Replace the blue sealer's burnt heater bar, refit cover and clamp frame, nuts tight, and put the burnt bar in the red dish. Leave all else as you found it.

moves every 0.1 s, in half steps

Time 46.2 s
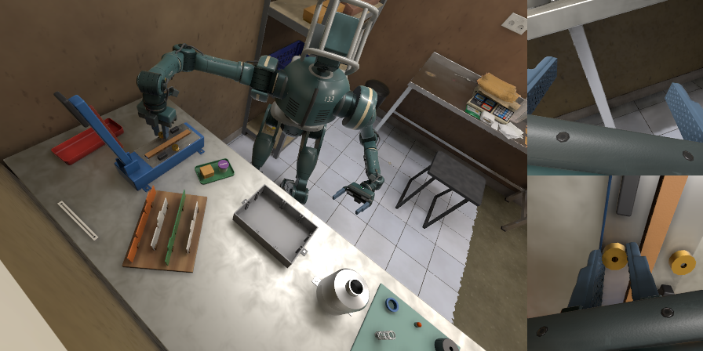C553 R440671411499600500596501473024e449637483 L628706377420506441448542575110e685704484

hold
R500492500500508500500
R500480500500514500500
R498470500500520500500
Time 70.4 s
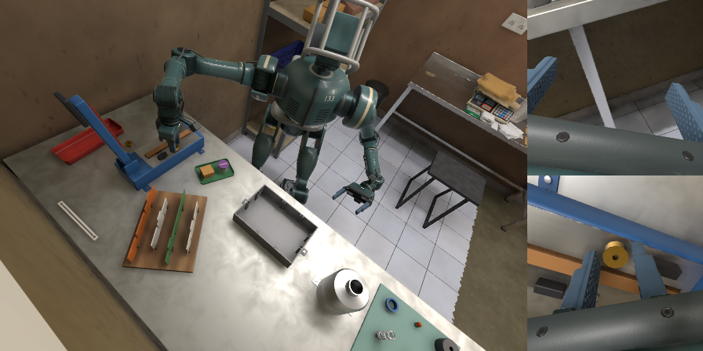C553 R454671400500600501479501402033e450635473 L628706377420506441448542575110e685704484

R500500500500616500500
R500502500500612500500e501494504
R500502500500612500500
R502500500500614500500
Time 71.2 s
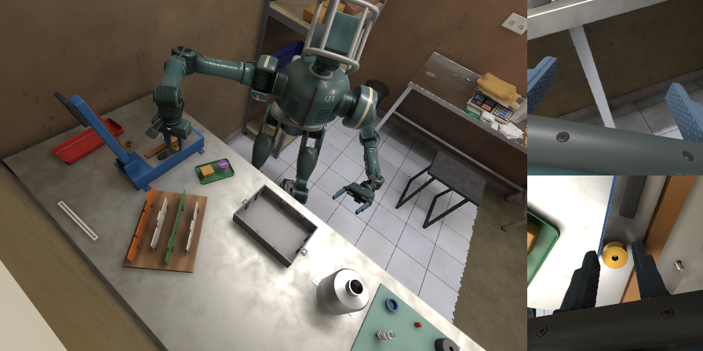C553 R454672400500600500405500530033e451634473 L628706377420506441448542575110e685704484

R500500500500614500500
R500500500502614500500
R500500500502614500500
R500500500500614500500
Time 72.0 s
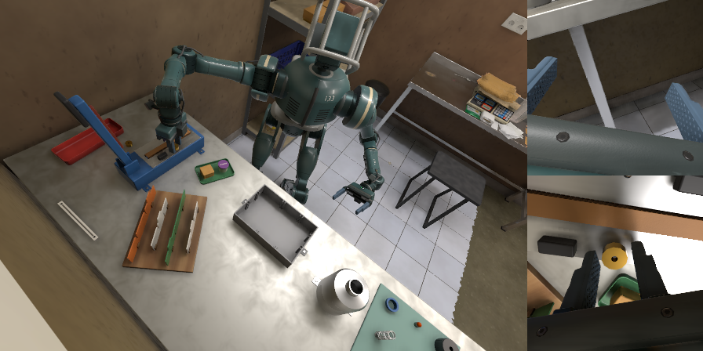C553 R454672400500600499539500592033e450633474 L628706377420506441448542575110e685704484

R500500500500614500500
R500500500502614500500e501496504
R500500500502598498467
R500500500500520500500
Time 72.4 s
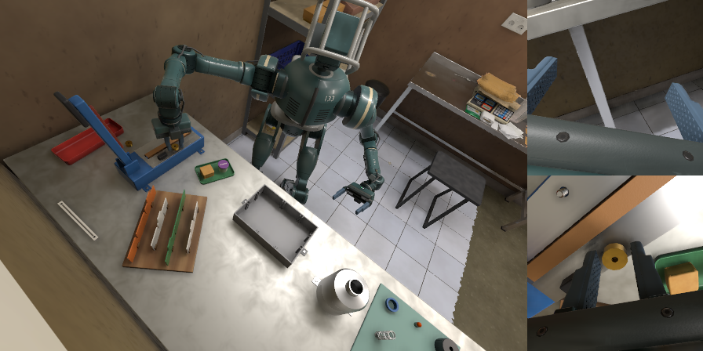C553 R454672400500600500590500543027e451633474 L628706377420506441448542575110e685704484

R500500500500438500500
R500500500500394500500
R500500500500384500500e500498502
R500500502500386500500
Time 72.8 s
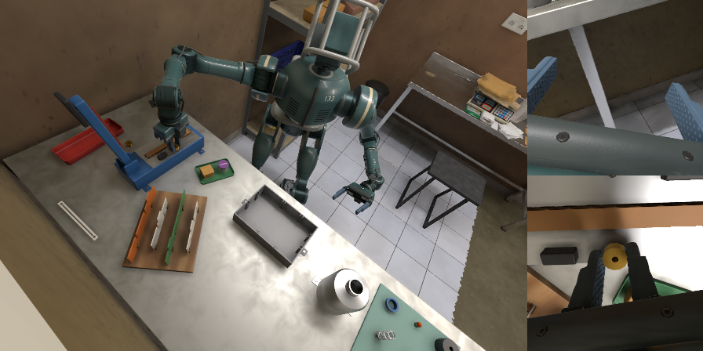C553 R454672400500600500537500593023e451633474 L628706377420506441448542575110e685704484

R500500502500388500500
R500500502500386500500
R500500502498386500500
R500500502498386500500e500496500
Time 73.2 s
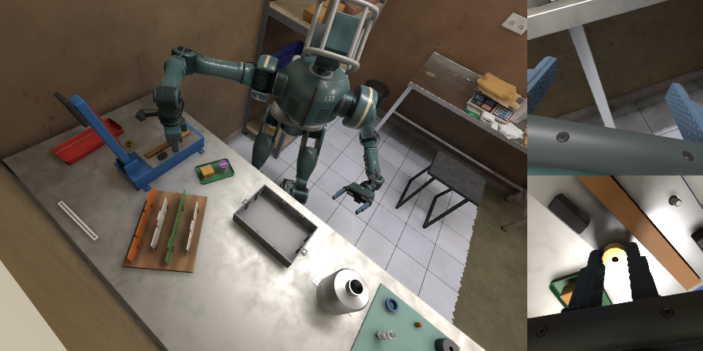C553 R454672400500600500457500590023e450634473 L628706377420506441448542575110e685704484

R500500502500386500500
R500500502500386498500
R500500502500388498500
R500500502500386500500
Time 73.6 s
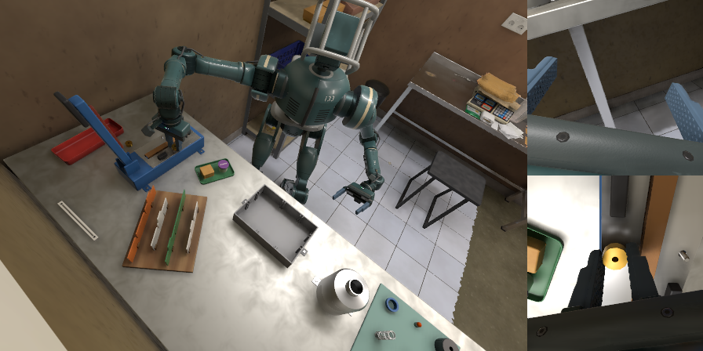C553 R454672400500600500408500539023e451634473 L628706377420506441448542575110e685704484

R500500502500384500500
R500500502500384498500e500498502
R500500502500386498500
R500500502500386500500
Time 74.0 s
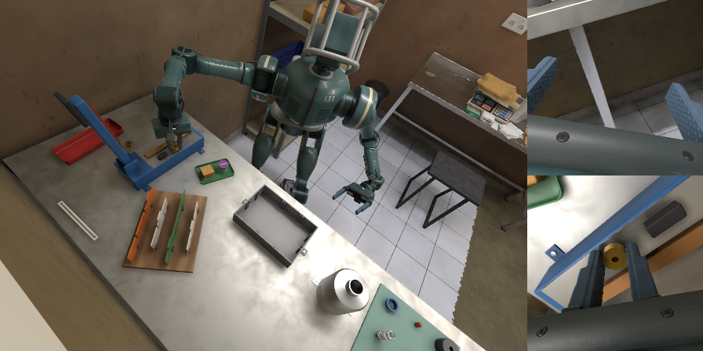C553 R454672400500600500410500457023e451634473 L628706377420506441448542575110e685704484

R500500502500386500500
R500500502500386500500
R500500502500386500500
R500500502500386500500e500496500
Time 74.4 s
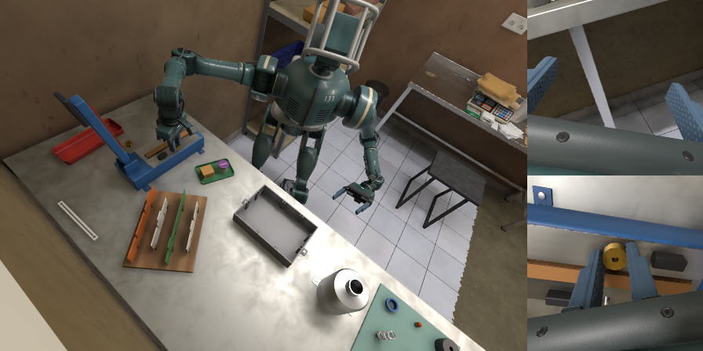C553 R454672400500600500481500402023e450635473 L628706377420506441448542575110e685704484

R500500502500386500500
R500498502500386500500
R500498502500386500500
R500496500500388500500
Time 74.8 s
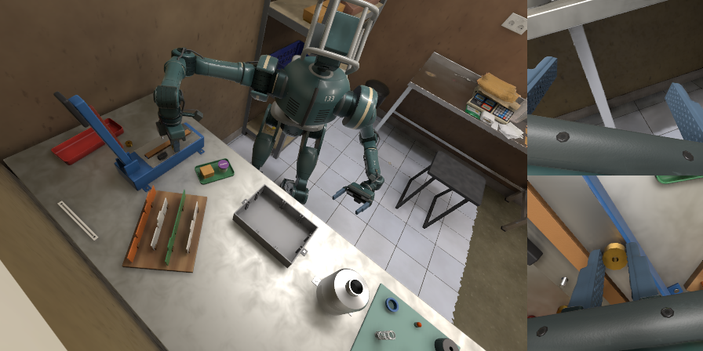C553 R454672400499600500551500414023e450635473 L628706377420506441448542575110e685704484

R500496500500386500500e500496502
R500496500498386500500
R500494500498394500500
R500494500500434500500
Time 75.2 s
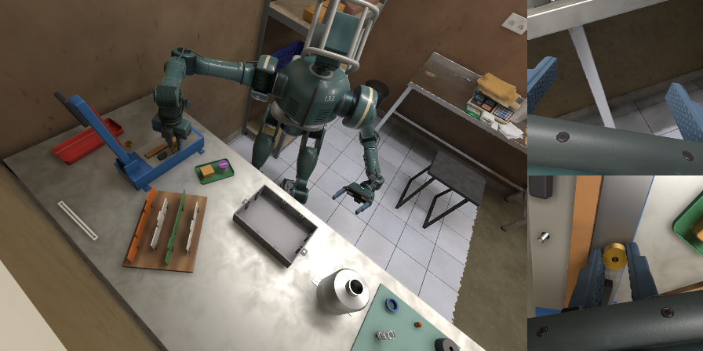C553 R454672400500600500599500485023e450635473 L628706377420506441448542575110e685704484

R500496500500474500500
hold
hold
R500496500500546500510
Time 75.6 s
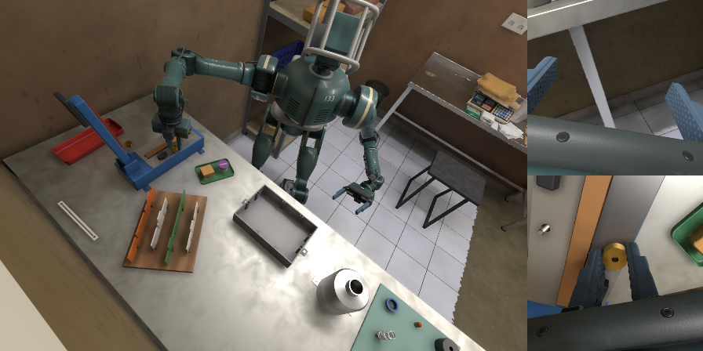C553 R454672400500600500599500487023e450635473 L628706377420506441448542575110e685704484

R500496500500594500500
R500496500500614500500
R500502502500612500500e500494502
R500502502500612498500
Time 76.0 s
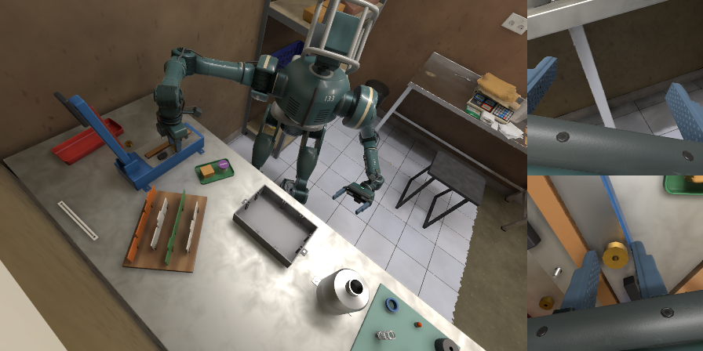C553 R454671400499600500558500419033e450635473 L628706377420506441448542575110e684704484

R500500500500614498500
R500502500502614500500
R500502500502614500500
R500502500500612500500e500496502
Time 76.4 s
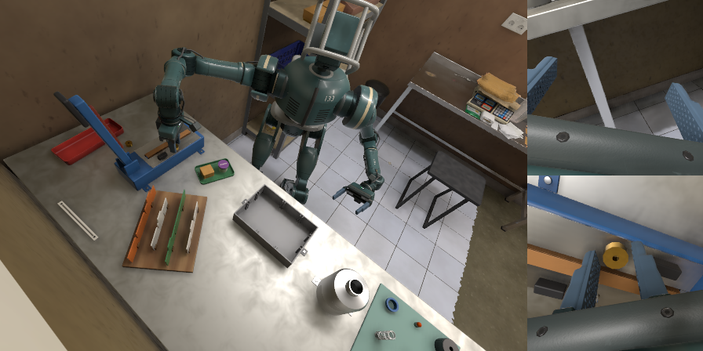C553 R454671400500600500490500401033e450635473 L628706377420506441448542575110e684704484

R500500500500616500500
R500500500500616500500
R500502500500612500500
R500502500500612500500
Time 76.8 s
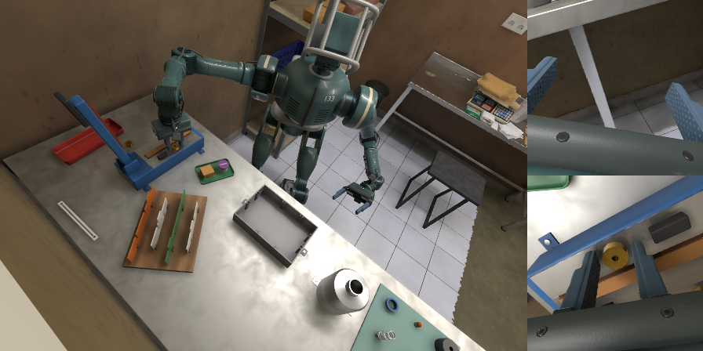C553 R454672400500600500414500450033e450635473 L628706377420506441448542575110e685704484

R500500500500614500500e500496502
R500500500500614500500
R500500500500612500500
R500500500500614500500
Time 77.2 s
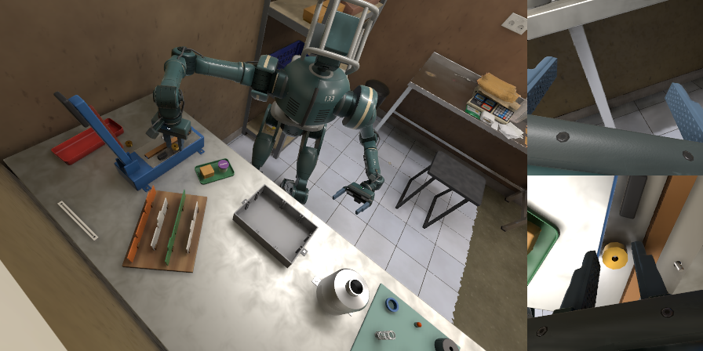C553 R454672400500600500405500530033e450634473 L628706377420506441448542575110e685704484

R500500500500616500500e500494502
R500500500500612500500
R500500500500614500500
R500502500502614498500
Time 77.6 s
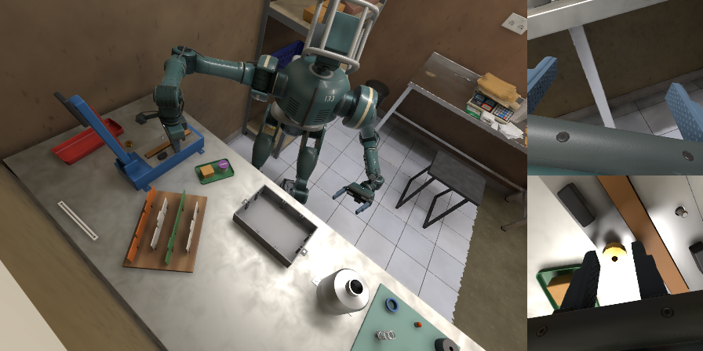C553 R454672400500600500459500591033e450634474 L628706377420506441448542575110e685704484

R500502500502614498500
R500500500500612500500e500494502
R500500500500612502500
R500500500500612500500
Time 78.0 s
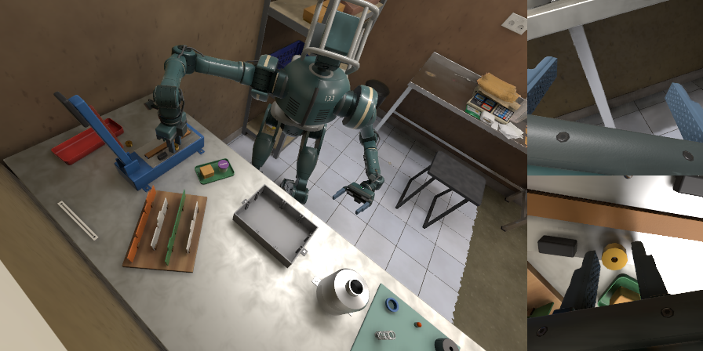C553 R454672400500600500529500596033e450633474 L628706377420506441448542575110e685704484

R500502500500616500500
R500500500500616500500
R500500500502598500467e502494498
R500500500500522498500
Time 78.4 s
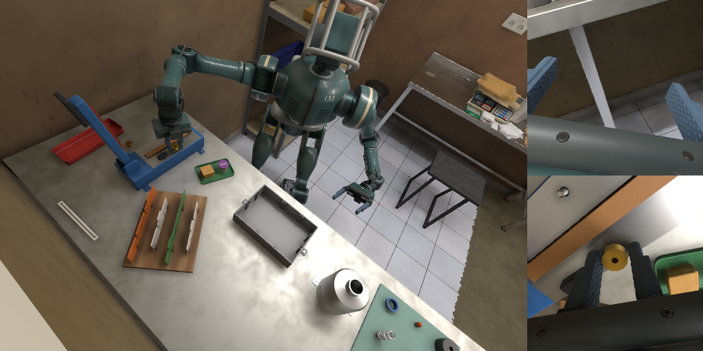C553 R454672400500600500589500546028e451633474 L628706377420506441448542575110e685704484

R500500500500438500500
R500498500500396500500
R500498500500386500500
R502498500498386500500e500496502
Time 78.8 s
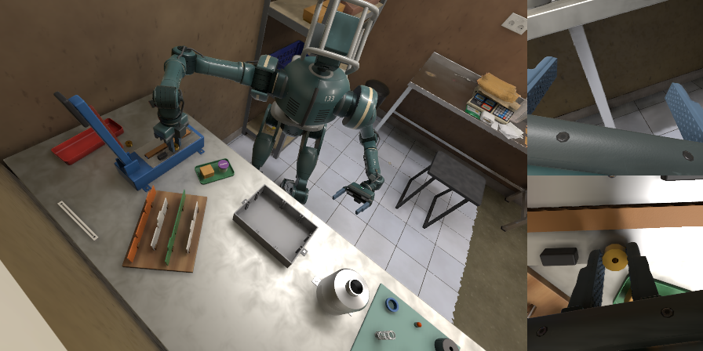C553 R454672400500600500537500593024e450634474 L628706377420506441448542575110e685704484

R502498502500386500500
R502498502500386500500
R502498502498386500500
R502498502500384500500
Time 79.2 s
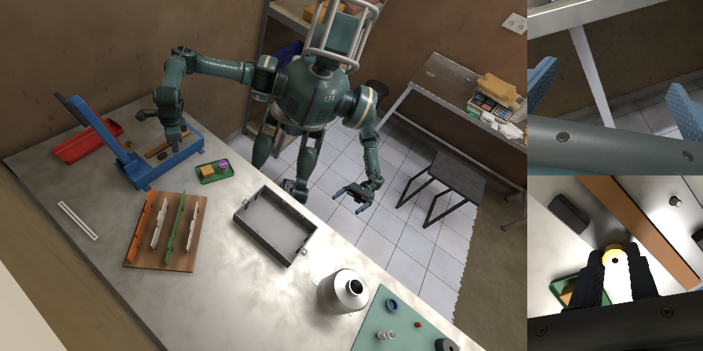C553 R454672400500600500456500590024e451634473 L628706377420506441448542575110e685704484

R502498502500386498500
R500498502500386498500e500498500
R500498502500386500500
R500498502500386500500
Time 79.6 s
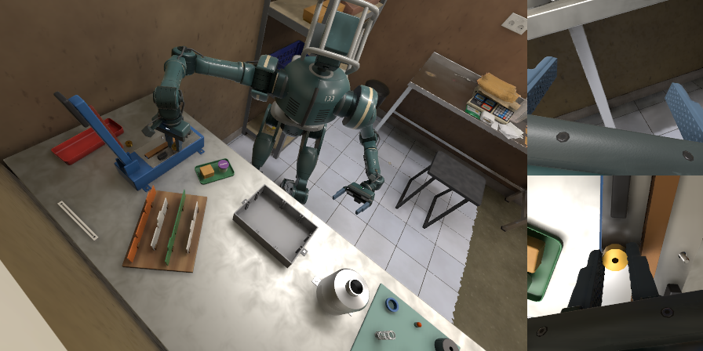C553 R454672400500600500407500537024e451634473 L628706377420506441448542575110e685704484

R500498502500388498500
R500498502500386498500
R500498502500386500500e500496502
R500498502500386500500
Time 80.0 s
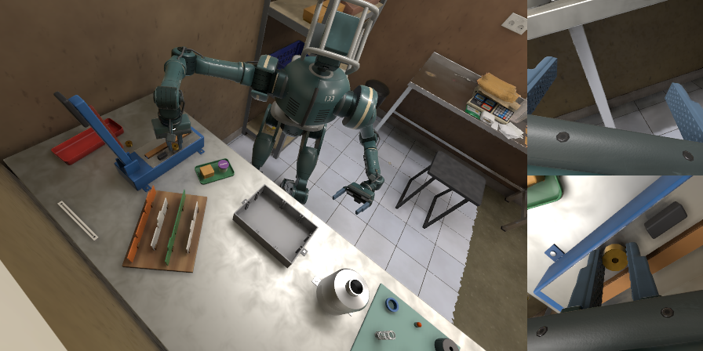C553 R454672400499600500415500448024e451634473 L628706377420506441448542575110e685704484

R500498502500386498500
R498498502500386498500
R498498502500388500500
R498498502500388500500
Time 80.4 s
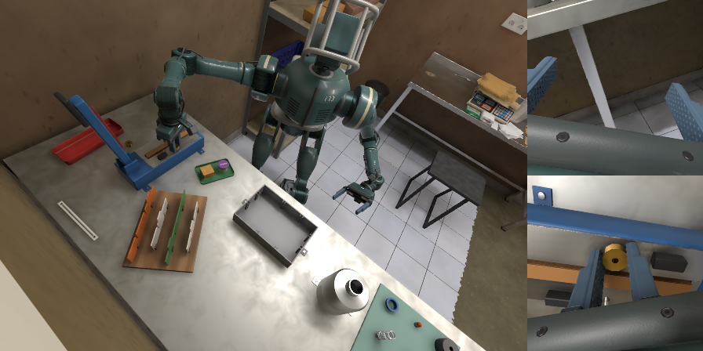C553 R454672400500600500481500402024e450635473 L628706377420506441448542575110e685704484

R498498502500386500500e500496502
R498496502500386500500
R498496500500386500500
R498494500500388500500
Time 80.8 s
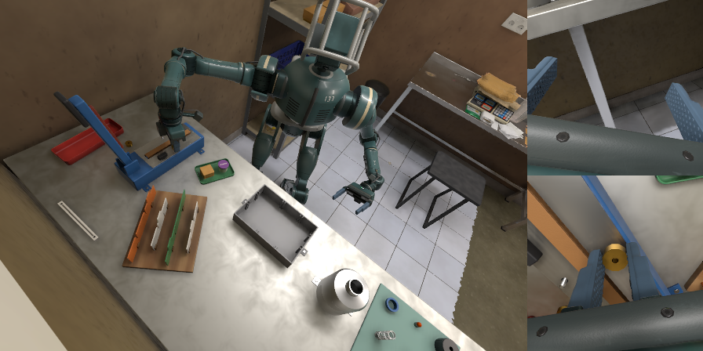C553 R454672400499600500560500420024e450635473 L628706377420506441448542575110e685704484

R498494500498386500500
R500498500500386500500
R500500500500392500500e500496502
R500500500500434500500
